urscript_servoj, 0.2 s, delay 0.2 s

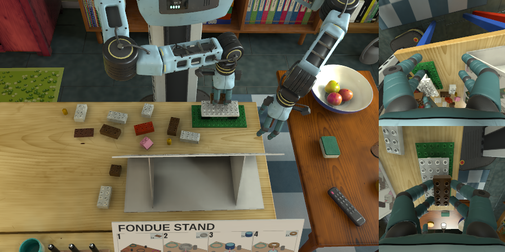R joints 80 7 -94 102 79 -88 -72, 339 62 94, 0 -1 -100, -98 21 0, 27, tips 19 -21 130, 19 22 131, -19 22 130, -19 -21 130. L joints 81 51 -93 98 -87 75 23, 467 183 81, -8 -19 -98, 92 -40 0, 72, tips 19 44 131, 19 -44 131, -19 -44 131, -19 43 131. Torso joints 657. Base. Camera 1024 -238 1001, -54 16 -83, 23 97 4
servoj([1.3973, 0.1203, -1.6387, 1.7877, 1.3839, -1.5343, -1.2499]) # right
rq_move(194) # right
set_thumb([0.019, -0.021, 0.130]) # right
set_index([0.019, 0.022, 0.131]) # right
set_middle([-0.019, 0.022, 0.130]) # right
set_ring([-0.019, -0.021, 0.130]) # right
servoj([1.4055, 0.8822, -1.6258, 1.7188, -1.5143, 1.3159, 0.4040]) # left
rq_move(91) # left
set_thumb([0.019, 0.044, 0.131]) # left
set_index([0.019, -0.044, 0.131]) # left
set_middle([-0.019, -0.044, 0.131]) # left
set_ring([-0.019, 0.043, 0.131]) # left
set_torso([0.657])
set_base([0.000, 0.000, 0.0000])

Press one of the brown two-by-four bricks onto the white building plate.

servoj([1.3812, 0.1059, -1.6520, 1.7661, 1.3632, -1.5120, -1.2572]) # right
rq_move(228) # right
set_thumb([0.019, -0.014, 0.129]) # right
set_index([0.019, 0.010, 0.127]) # right
set_middle([-0.019, 0.010, 0.127]) # right
set_ring([-0.019, -0.010, 0.127]) # right
servoj([1.4053, 0.8824, -1.6255, 1.7184, -1.5137, 1.3156, 0.4031]) # left
rq_move(90) # left
set_ring([-0.019, 0.044, 0.131]) # left
